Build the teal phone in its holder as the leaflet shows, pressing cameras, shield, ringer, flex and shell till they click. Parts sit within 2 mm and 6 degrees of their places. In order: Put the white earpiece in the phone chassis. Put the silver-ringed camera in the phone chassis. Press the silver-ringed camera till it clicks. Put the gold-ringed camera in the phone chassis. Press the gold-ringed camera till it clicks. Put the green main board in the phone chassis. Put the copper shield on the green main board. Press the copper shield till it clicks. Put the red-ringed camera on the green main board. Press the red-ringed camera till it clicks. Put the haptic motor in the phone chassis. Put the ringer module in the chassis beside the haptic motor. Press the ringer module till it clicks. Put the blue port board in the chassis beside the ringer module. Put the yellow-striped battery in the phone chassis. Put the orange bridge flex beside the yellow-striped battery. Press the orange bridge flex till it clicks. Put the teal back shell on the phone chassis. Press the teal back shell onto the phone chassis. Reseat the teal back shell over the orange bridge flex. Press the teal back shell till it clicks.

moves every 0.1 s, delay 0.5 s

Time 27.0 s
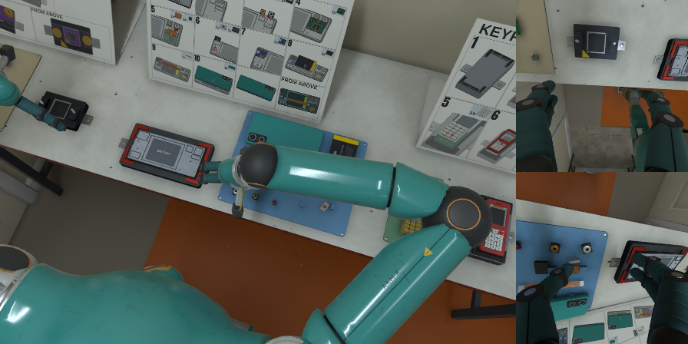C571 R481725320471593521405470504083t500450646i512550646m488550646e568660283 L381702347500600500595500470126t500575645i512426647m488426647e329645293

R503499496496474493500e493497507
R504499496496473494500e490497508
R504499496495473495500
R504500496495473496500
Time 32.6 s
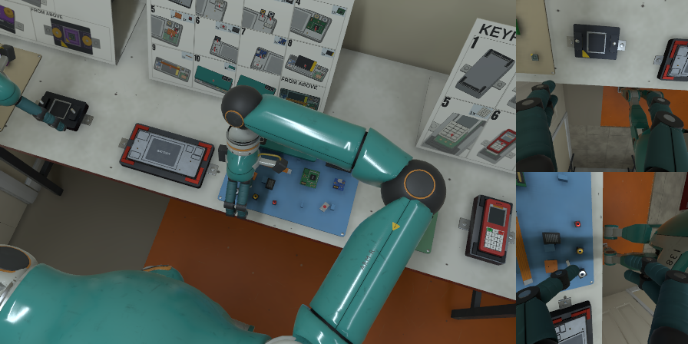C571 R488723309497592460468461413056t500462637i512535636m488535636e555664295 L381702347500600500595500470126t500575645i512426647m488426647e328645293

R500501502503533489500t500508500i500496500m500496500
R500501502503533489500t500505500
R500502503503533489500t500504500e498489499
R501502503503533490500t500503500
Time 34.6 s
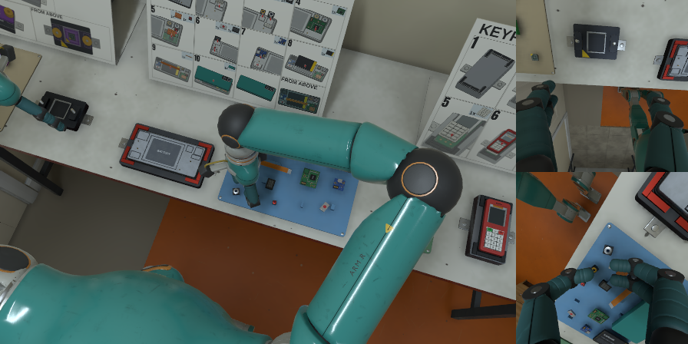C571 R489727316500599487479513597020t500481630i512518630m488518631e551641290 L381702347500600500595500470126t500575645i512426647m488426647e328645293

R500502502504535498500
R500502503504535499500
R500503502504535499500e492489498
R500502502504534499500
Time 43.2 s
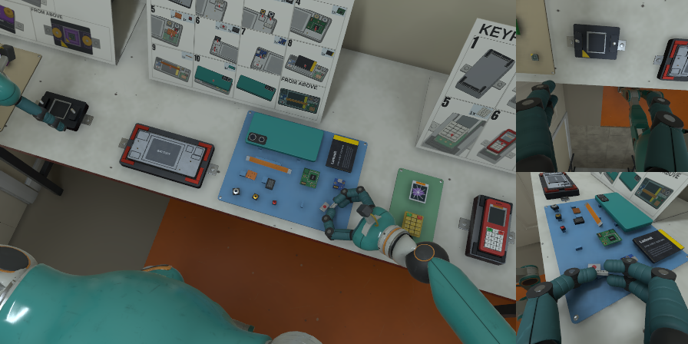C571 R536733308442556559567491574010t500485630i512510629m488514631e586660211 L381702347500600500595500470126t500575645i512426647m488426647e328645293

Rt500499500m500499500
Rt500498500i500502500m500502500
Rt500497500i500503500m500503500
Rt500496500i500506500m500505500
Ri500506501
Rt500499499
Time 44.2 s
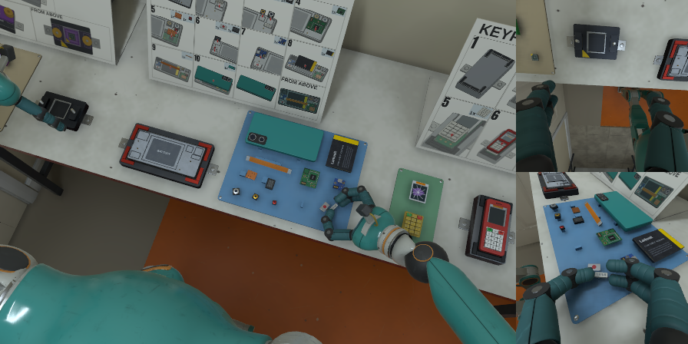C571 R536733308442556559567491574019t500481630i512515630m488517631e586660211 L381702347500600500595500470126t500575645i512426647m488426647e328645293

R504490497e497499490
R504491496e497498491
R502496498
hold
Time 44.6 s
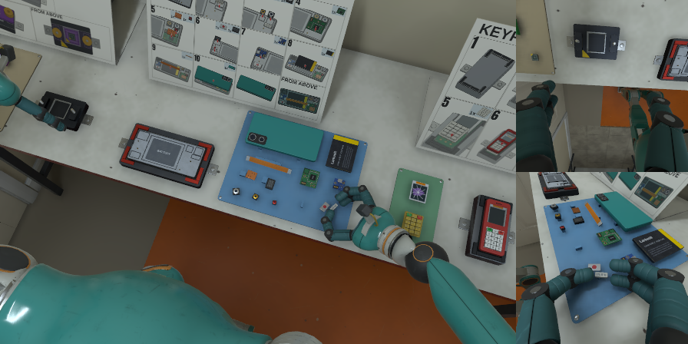C571 R536732307442556559567491574020t500481629i512517630m488518631e586660211 L381702347500600500595500470126t500575645i512426647m488426647e328645293

hold
R500500500
hold
hold
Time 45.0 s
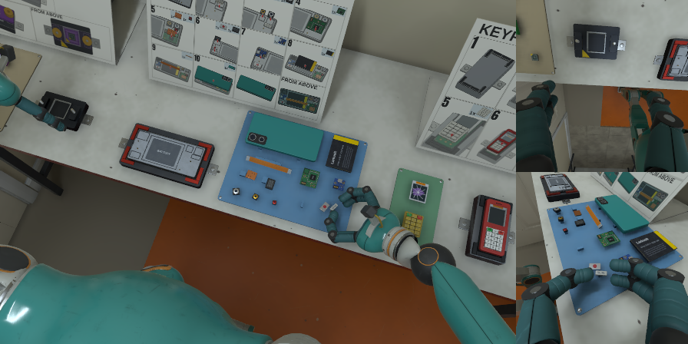C571 R537729306442556559567491574020t500481629i512517630m488518631e585660207 L381702347500600500595500470126t500575645i512426647m488426647e328645293

R500498500t500503499i500499500m500499499
R500496500t500507497i500496498m500495497
R500497500500498496500t500502500i500499500m500499500
R499499501499495491500t500505498i500496498m500495498
R498501501498492485500t500509496i500492497m500492497
R499501501498489481500t500499501i500500501m500500501
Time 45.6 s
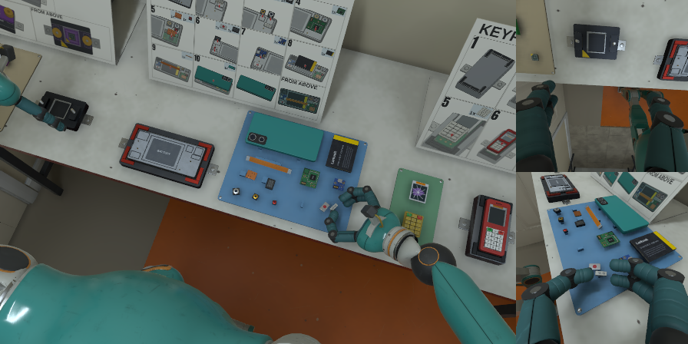C571 R537729306442556559567491574020t500481629i512517630m488518631e585660207 L381702347500600500595500470126t500575645i512426647m488426647e328645293

R500500501497486478500t500502500i500497500m500497500
R499500502496484476500t500494504i500503503m500503503
R499500503496483476500
R499500503495482477500
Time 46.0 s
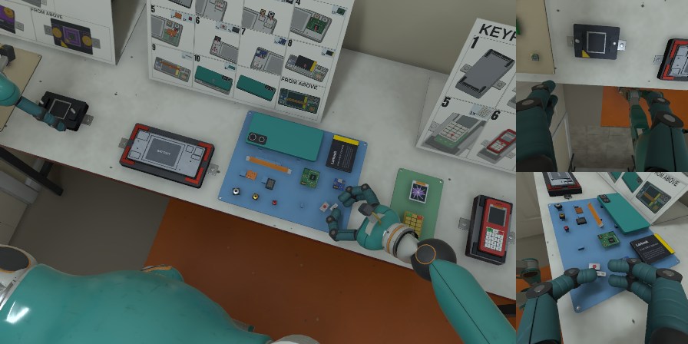C571 R536729306446564554560484578008t500488627i512513628m488513628e585658209 L381702347500600500595500470126t500575645i512426647m488426647e328645293

R499501502494481478500
R499501502492480480500i500501500
R499501502491479481500
R498501502490479482500e494488542
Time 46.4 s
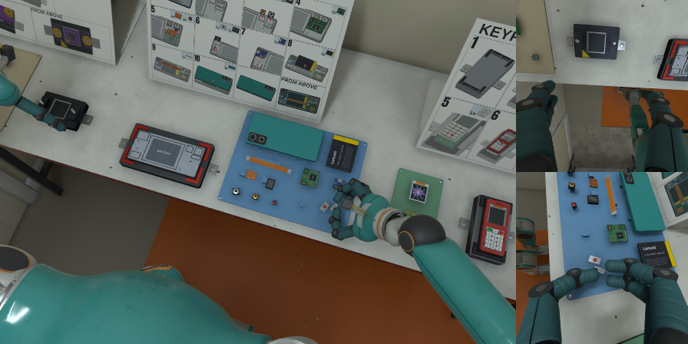C571 R536729307460583539533473591010t500486629i512513630m488513630e586656218 L381702347500600500595500470126t500575645i512426647m488426647e328645293

R498501502490480484500
R498500502490482486500
R499502501492486490500
R499502501494490493500
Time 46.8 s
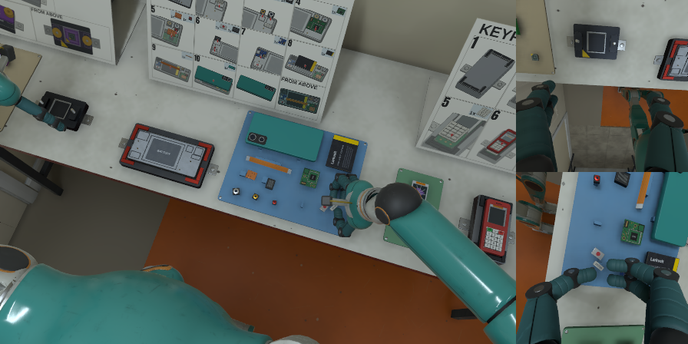C571 R536730307478596520496479598013t500484630i512514631m488514631e586654233 L381702347500600500595500470126t500575645i512426647m488426647e328645293

R499502501496494496500
hold
R500501500
hold
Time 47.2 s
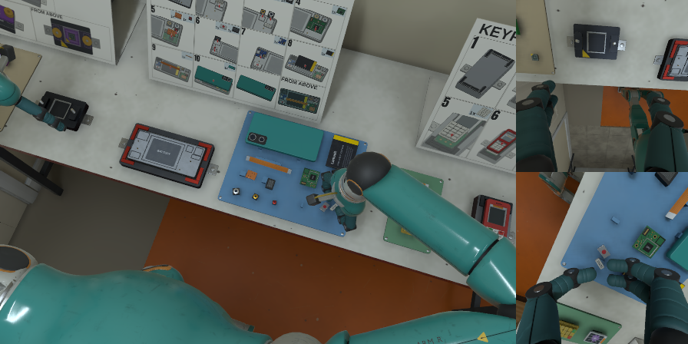C571 R536730307496600502467496594013t500484630i512514631m488514631e583650249 L381702347500600500595500470126t500575645i512426647m488426647e329645293

hold
hold
hold
R502504499500499499500
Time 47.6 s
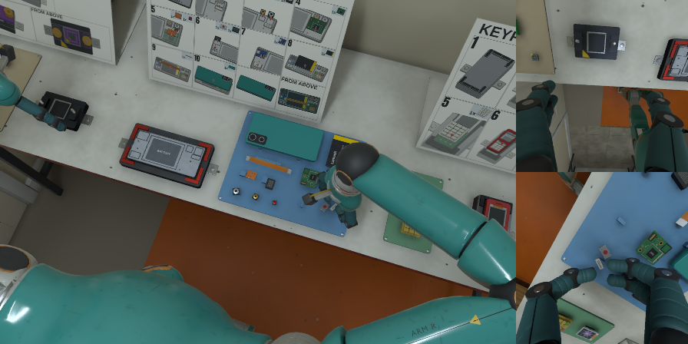C571 R536731307499600499462501593013t500484630i512514631m488514631e582649252 L381702347500600500595500470126t500575645i512426647m488426647e329645293

R504507499
R504509499
R503508500
R501505501501500500500
R500503501
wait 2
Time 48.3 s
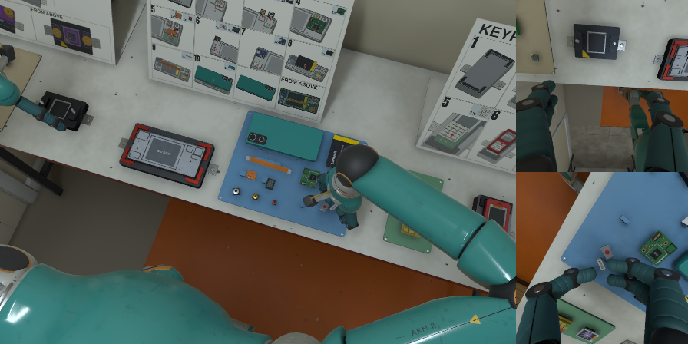C571 R537733307500600499461501592013t500484630i512514631m488514631e582650252 L381702347500600500595500470126t500575645i512426647m488426647e329645293

hold
hold
hold
hold
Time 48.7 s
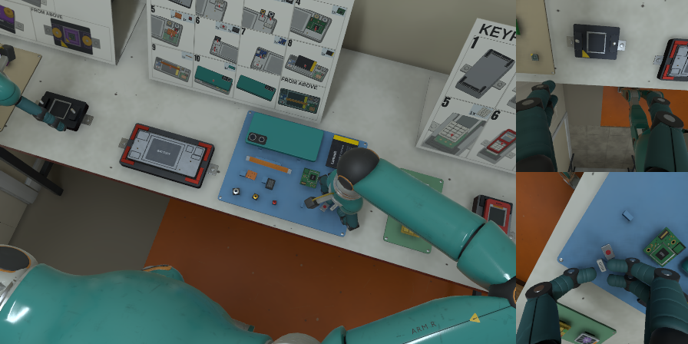C571 R538735307500600499461500592013t500484630i512514631m488514631e582651253 L381702347500600500595500470126t500575645i512426647m488426647e329645293

R500499500
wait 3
Rt500506500i500495500m500495500
hold
Ri500495500m500495500
Rt500504500i500495500m500495500
Rt500504500i500495500m500495500
Rt500504500i500495500
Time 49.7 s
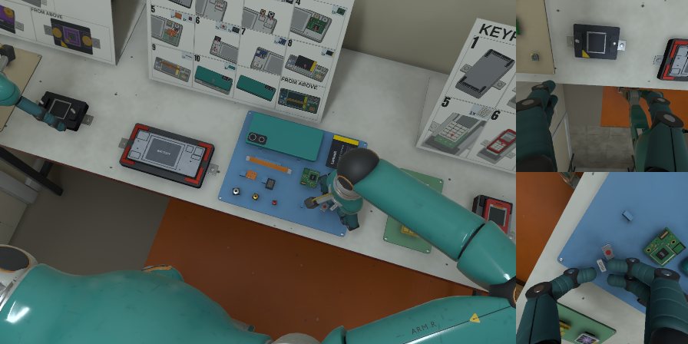C571 R538735307500600499461500592013t500484630i512514631m488514631e582651252 L381702347500600500595500470126t500575645i512426647m488426647e329645293

Rt500501498i500498498m500499499
hold
hold
Rt500503498i500496498m500499499
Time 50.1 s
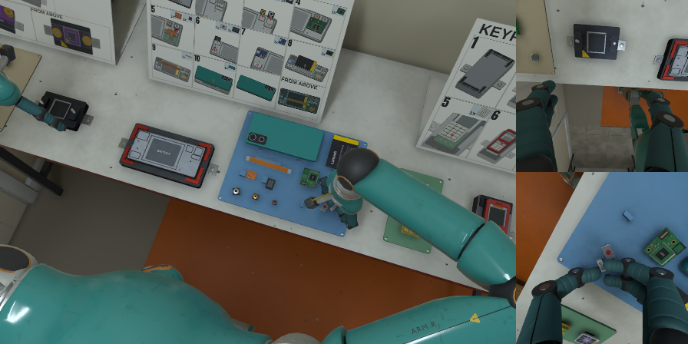C571 R538735307500600499461500592001t500490630i512509631m488508631e582651252 L381702347500600500595500470126t500575645i512426647m488426647e329645293

R499499500t500503499m500499500
R499496500
R500493500
R500492500
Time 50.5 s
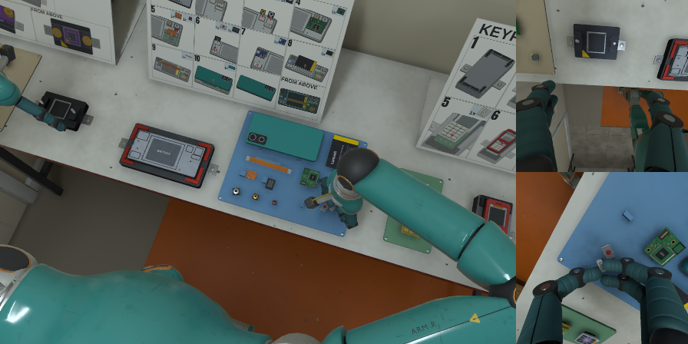C571 R538735307500600499461500592000t500490630i512509631m488505630e582651252 L381702347500600500595500470126t500575645i512426647m488426647e329645293

R500492500
R500494500
hold
hold
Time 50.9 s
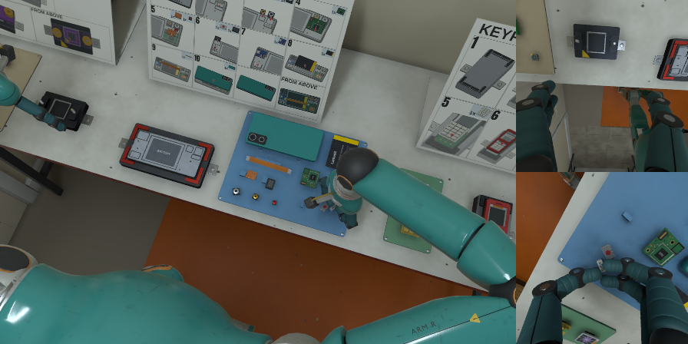C571 R537734307500600499461500592000t500491630i512509631m488505630e582651252 L381702347500600500595500470126t500575645i512426647m488426647e329645293

hold
hold
R490498503500494500500
R479497508500487500500
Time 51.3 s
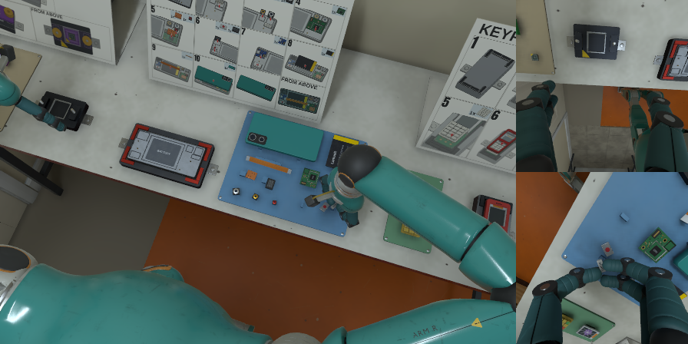C571 R537731307500600500461500592000t500491630i512509631m488505630e582650251 L381702347500600500595500470126t500575645i512426647m488426647e329645293

R468495512500479499500
R460495514500473500500e481492536
R454494516500467500500
R451494518500463500500
R450495518499461500500
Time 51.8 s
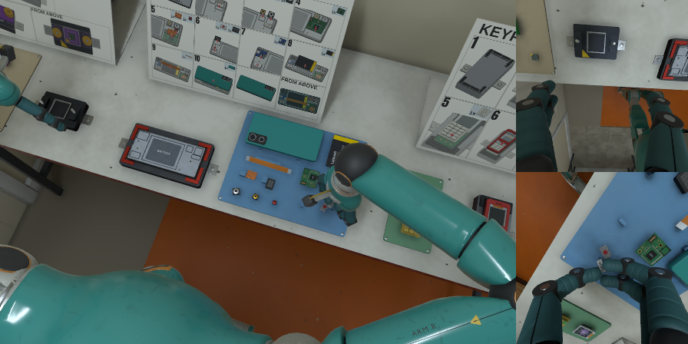C571 R533730309500600500453500588000t500491630i512509631m488505630e581649255 L381702347500600500595500470126t500575645i512426647m488426647e329645293

R450495518499461500500
R450495518500461501500e465500536
R450496517500461501500e462499533
R450497518500461501500
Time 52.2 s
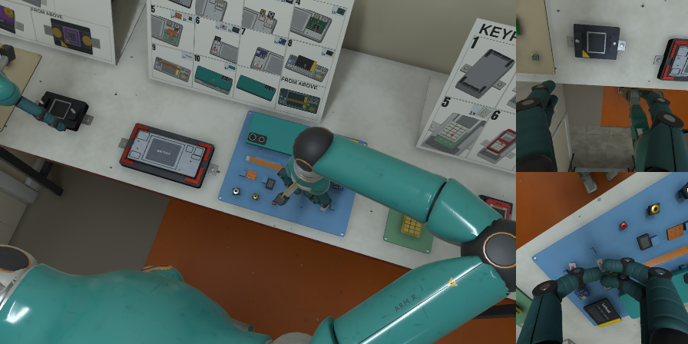C571 R514728316501600499418501557000t500491630i512509631m488505630e571647273 L381702347500600500595500470126t500575645i512426647m488426647e328645293

R450498518500462500500
R450500518500462501500
R451502517500462501500e458510523
R458505515500464500500e461508518
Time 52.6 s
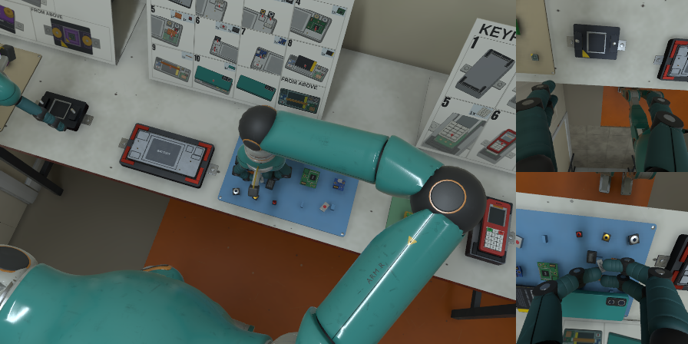C571 R492726324500600499400500501000t500491630i512509631m488505630e556647289 L381702347500600500595500470126t500575645i512426647m488426647e329645293

R467506512501469500500
R478508508501477501500
R487509505500484501500
R494506503500490501500
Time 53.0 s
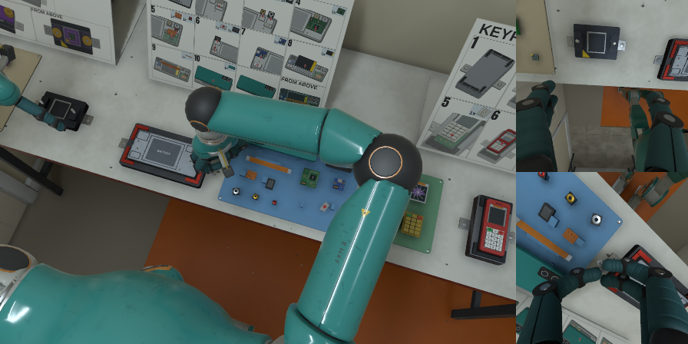C571 R471726332500600498416499446000t500491630i512509631m488505630e538652302 L381702347500600500595500470126t500575645i512426647m488426647e329645293

R498504500501495500500
hold
hold
hold
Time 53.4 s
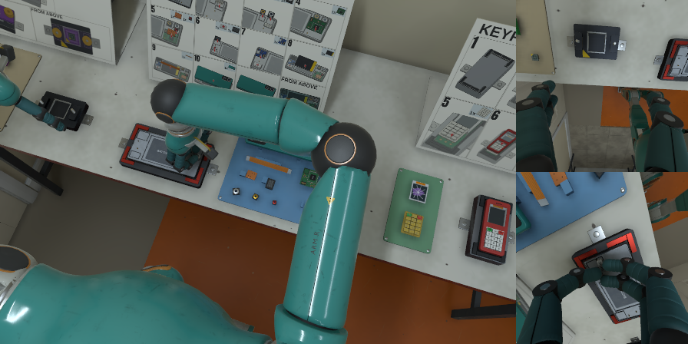C571 R460729336500600498441499420000t500491630i512509631m488505630e527656306 L381702347500600500595500470126t500575645i512426647m488426647e328645293

hold
hold
R501502500
R501505500
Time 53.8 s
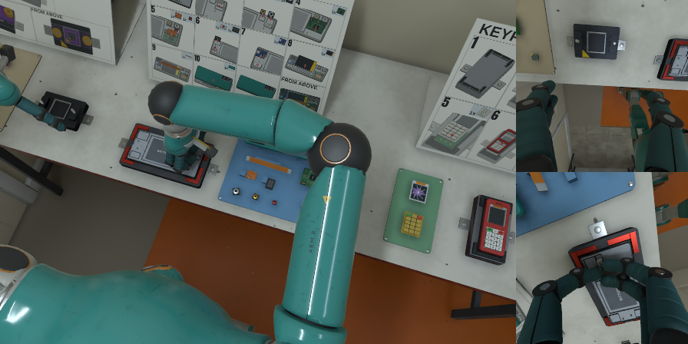C571 R460730336500600499444499417000t500491630i512509631m488505630e527657307 L381702347500600500595500470126t500575645i512426647m488426647e328645293

R501506500
R500505500
R500503500501500499500
hold
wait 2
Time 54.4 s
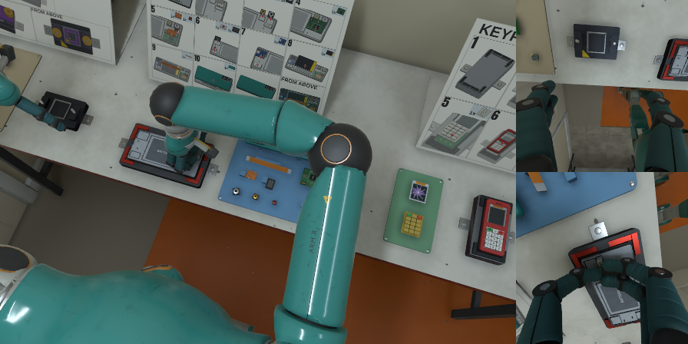C571 R460732336500600499444499417000t500491630i512509631m488505630e527658307 L381702347500600500595500470126t500575645i512426647m488426647e329645293

hold
hold
hold
R499501500
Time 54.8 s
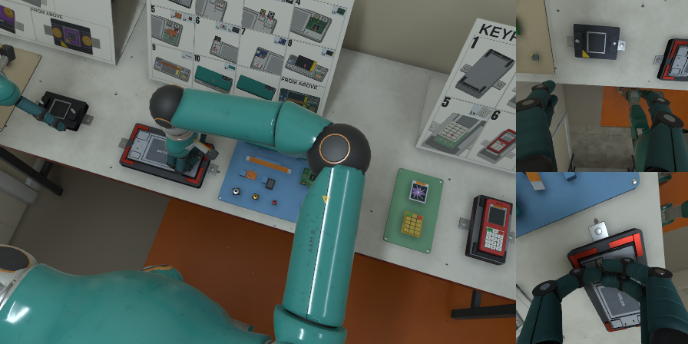C571 R460733336501600500444500417000t500491630i512509631m488505630e527658307 L381702347500600500595500470126t500575645i512426647m488426647e328645293

R498501500
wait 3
Rt500501500i500498499
Rt500501500i500499500
Rt500498500i500502500m500502500
R500500500t500497500i500503500m500503500
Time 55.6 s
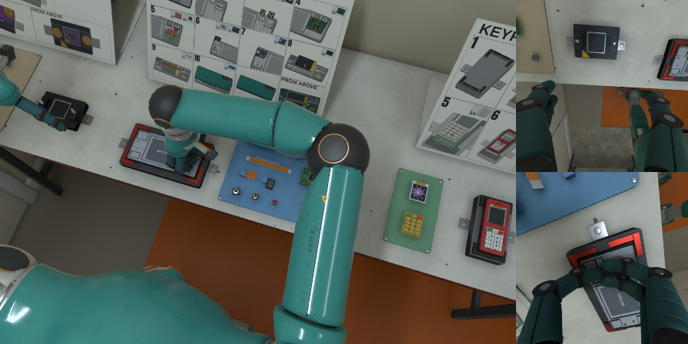C571 R460733336501600500444500417000t500491630i512509631m488505630e527658307 L381702347500600500595500470126t500575645i512426647m488426647e329645293

Rt500495500i500505500m500505500
Rt500495500i500505500m500508501
Rt500497499
Ri500501499
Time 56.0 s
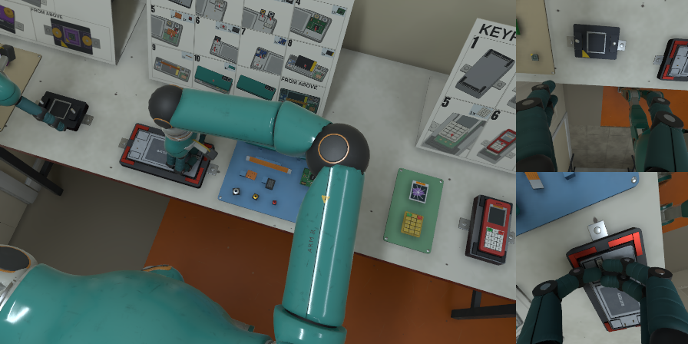C571 R460733336501600500444500417000t500490630i512509632m488505630e527658307 L381702347500600500595500470126t500575645i512426647m488426647e328645293

Rm500502500
hold
R500499500
R500497500
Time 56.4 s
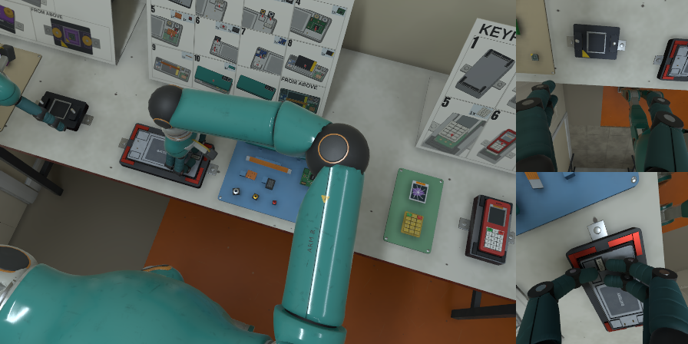C571 R460733336501600500444500417011t500485630i512514631m488512631e527658307 L381702347500600500595500470126t500575645i512426647m488426647e328645293

R500495500
R500494500
R500495500
hold
hold
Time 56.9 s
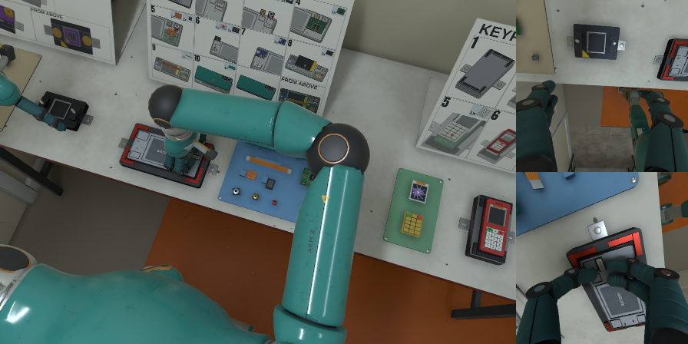C571 R460732336501600500444500417012t500485629i512514631m488514631e527658307 L381702347500600500595500470126t500575645i512426647m488426647e328645293

R500500500
hold
hold
R500498500t500497500i500503500m500503500
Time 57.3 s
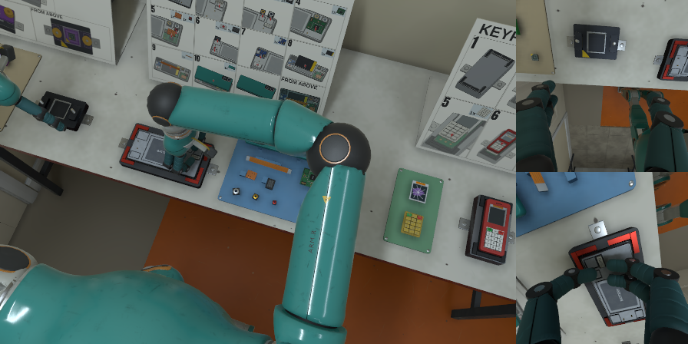C571 R460730336501600500444500417012t500485629i512514631m488514631e527657307 L381702347500600500595500470126t500575645i512426647m488426647e328645293

R501495499500501500500
R506490496500506500500
R513487491500512500500
R519489487500519500500e519486492
R522494485500526500500e522485488
R523498485500529500500
R523501484500529501500
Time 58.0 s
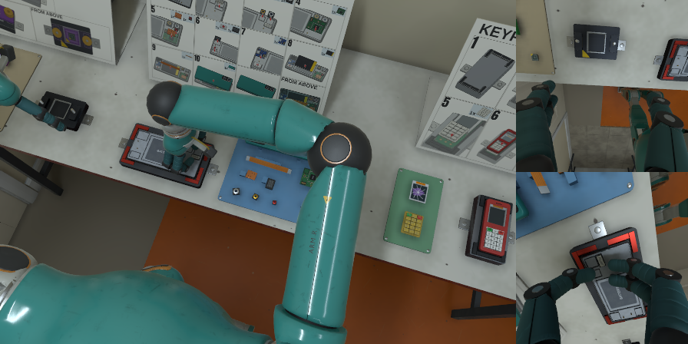C571 R461728335501600500441500419017t500482629i512516631m488516631e528655306 L381702347500600500595500470126t500575645i512426647m488426647e328645293

R523500484500529501500
R523504483500529500500e521492487
R523507484500529500500e520493487
R521509486500527500500e519496488
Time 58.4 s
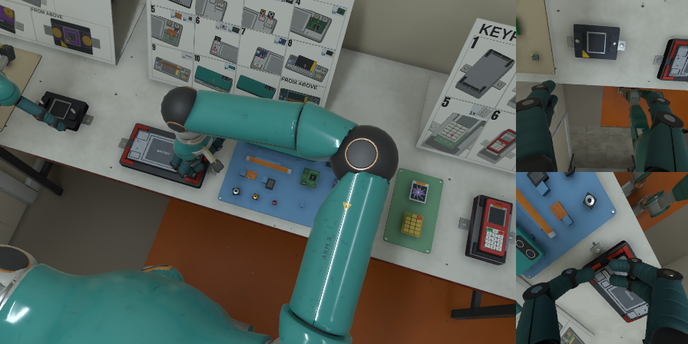C571 R470725329501600500417501445018t500482629i512517631m488517631e537650301 L381703347500600500595500470126t500575645i512426647m488426647e329645293

R516510489499522500500
R510509493499516501500
R505506497500509500500
R502505499500505500500
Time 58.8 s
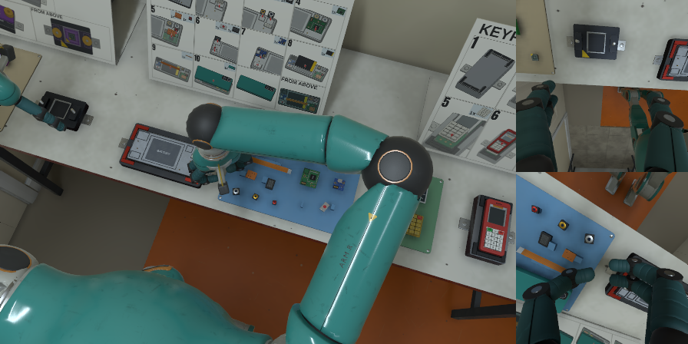C571 R479726322501600500401501485018t500482629i512517631m488517631e547647296 L381702347500600500595500470126t500575645i512426647m488426647e329645293

hold
hold
hold
hold
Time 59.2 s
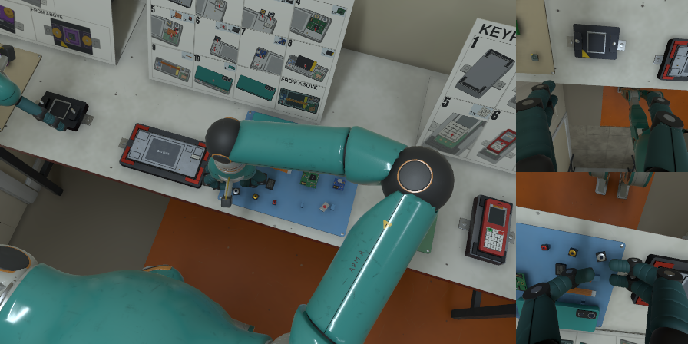C571 R485730318500600500401500510018t500482629i512517631m488517631e551647293 L381702347500600500595500470126t500575645i512426647m488426647e329645293

hold
R499504499500499500500
R498509499
R499510499
R500508500500499500500
R500506499
R500503500499499500500
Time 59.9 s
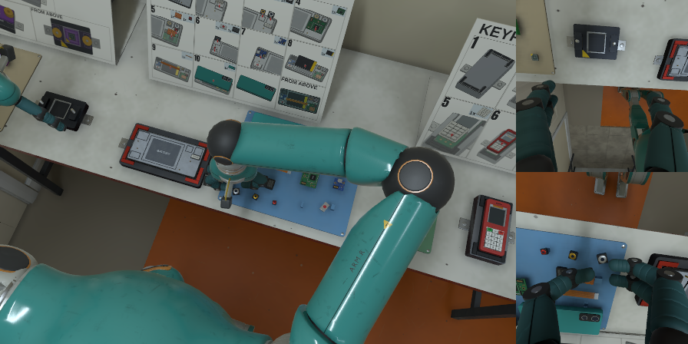C571 R484731318500600499401500512018t500482629i512517631m488517631e551648293 L381702347500600500595500470126t500575645i512426647m488426647e329645293

R500501500
hold
hold
hold
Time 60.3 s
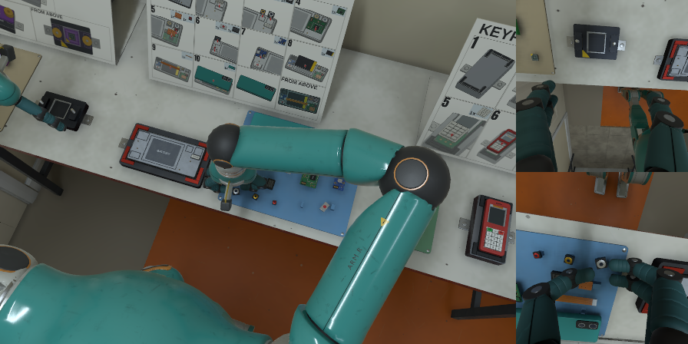C571 R484735318500600499401500510018t500482629i512517631m488517631e551650294 L381702347500600500595500470126t500575645i512426647m488426647e329645293

hold
Rt500506500i500495500m500495500
hold
Ri500495500m500495500
Rt500504500i500495500m500495500
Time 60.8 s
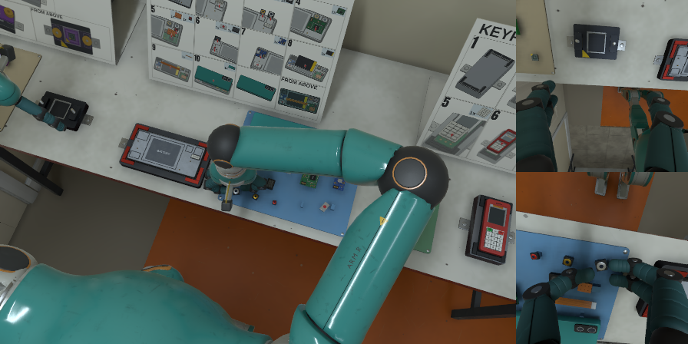C571 R484735318500600498400500510018t500482629i512517631m488517631e551651295 L381702347500600500595500470126t500575645i512426647m488426647e329645293

Rt500498500i500499500m500495500
Ri500500499m500495499
R500501500m500495500
Rt500503499i500498499m500499499
Ri500497499
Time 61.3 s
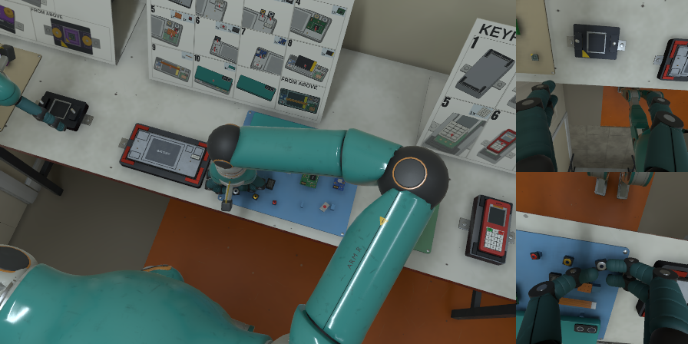C571 R484735318500600499400500510008t500487630i512513631m488511631e551651295 L381702347500600500595500470126t500575645i512426647m488426647e329645293

Rt500506500i500495500m500498500
R500499500t500502499i500499499m500499500
R500497500i500498499m500498500
R500494500i500498498
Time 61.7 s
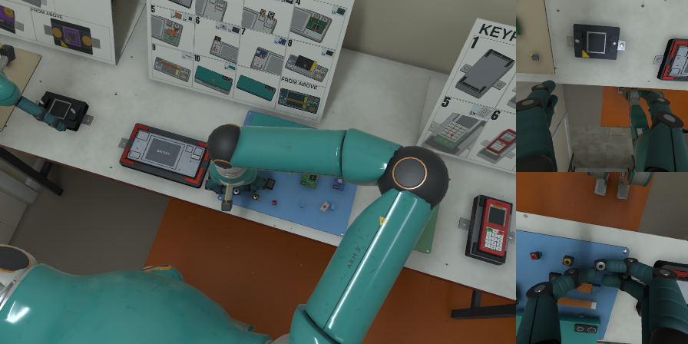C571 R484735318500600498400500510007t500485630i512512630m488506631e551651295 L381702347500600500595500470126t500575645i512426647m488426647e329645293

R500491500t500502498i500496498m500498499
R500492500
R500495500
R500497500
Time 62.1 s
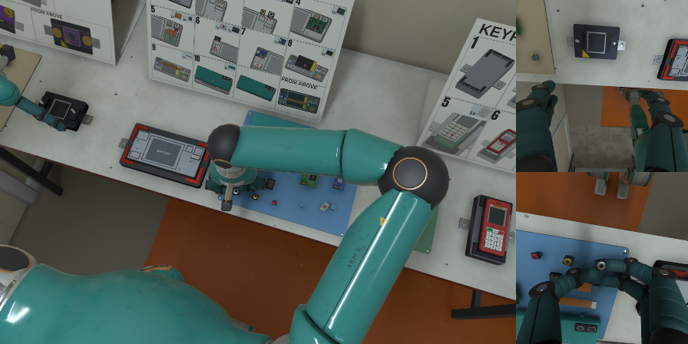C571 R484735318500600498400500510005t500487630i512513631m488505630e551650294 L381702347500600500595500470126t500575645i512426647m488426647e329645293

hold
hold
hold
R492498508500504500500
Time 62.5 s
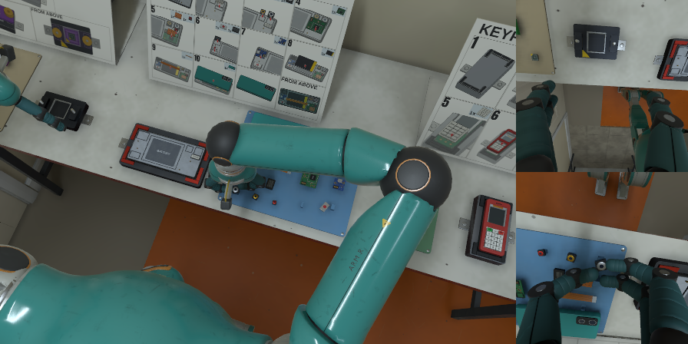C571 R484731318500600499400500510005t500487630i512513631m488504630e551649294 L381702347500600500595500470126t500575645i512426647m488426647e329645293

R485495516500509500500e482496509
R480493521501510499500
R478493522501510499500
R476493524501510500500
R476494524500510500500
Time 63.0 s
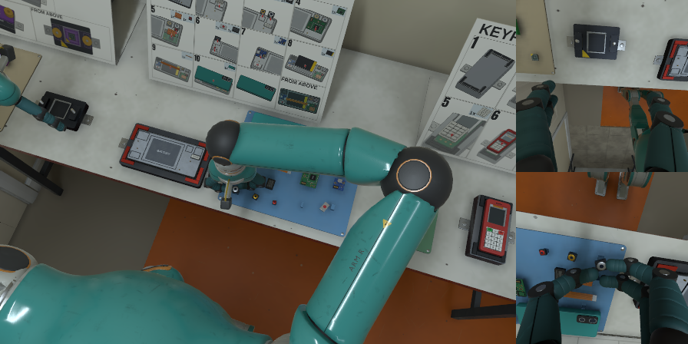C571 R484731318500600498401500510005t500487630i512513631m488504629e550649294 L381702347500600500595500470126t500575645i512426647m488426647e329645293

R476497525500510500500
R477500523501510500500e473501509
R483503517501510500500
R490505511501510500500
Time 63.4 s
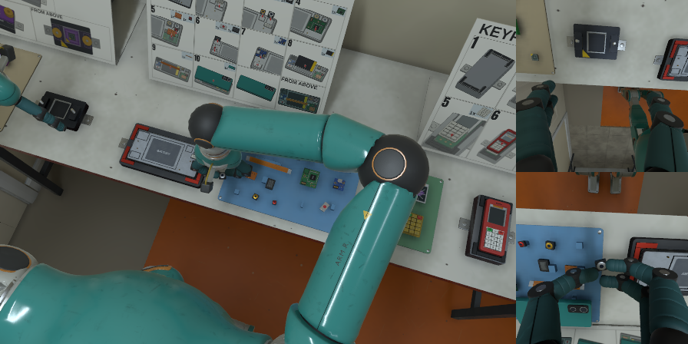C571 R475728327501600499403501525005t500487629i512513631m488504629e539648300 L381702347500600500595500470126t500575645i512426647m488426647e329645293

R496506505501507500500
R499504502501504500500
hold
R500501500
